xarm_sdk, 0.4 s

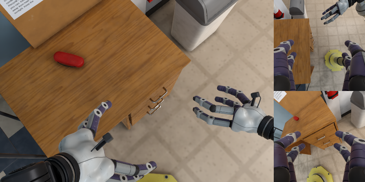R 635 -209 366, 56 62 -55, 40 -79 -47, 140, tips 29 -88 234, 29 78 234, -29 78 234, -29 -78 234. L 446 165 625, 33 -49 -81, -81 -58 1, 202, tips 29 117 235, 29 -117 234, -29 -117 234, -29 117 234. Camera 386 123 1396, 27 -1 -96, -2 -100 0
right.set_servo_cartesian([634.5, -209.2, 366.3, -139.8, -43.6, -3.1])
right.set_gripper_position(589)
right.move_thumb(29.5, -87.8, 234.4)
right.move_index(29.5, 77.6, 234.4)
right.move_middle(-29.5, 77.6, 234.4)
right.move_ring(-29.5, -77.8, 234.4)
left.set_servo_cartesian([445.7, 164.8, 625.3, 179.2, -36.1, -54.0])
left.set_gripper_position(850)
left.move_thumb(29.5, 116.9, 234.5)
left.move_index(29.5, -116.9, 234.5)
left.move_middle(-29.5, -116.9, 234.5)
left.move_ring(-29.5, 116.9, 234.5)

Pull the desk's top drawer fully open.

right.set_servo_cartesian([631.1, -178.0, 289.7, -127.9, -33.4, -20.7])
right.set_gripper_position(451)
right.move_thumb(29.5, -71.6, 234.4)
right.move_index(29.5, 58.3, 234.4)
right.move_middle(-29.5, 58.3, 234.4)
right.move_ring(-29.5, -58.5, 234.4)
left.set_servo_cartesian([445.6, 164.8, 625.2, 179.3, -36.0, -54.1])
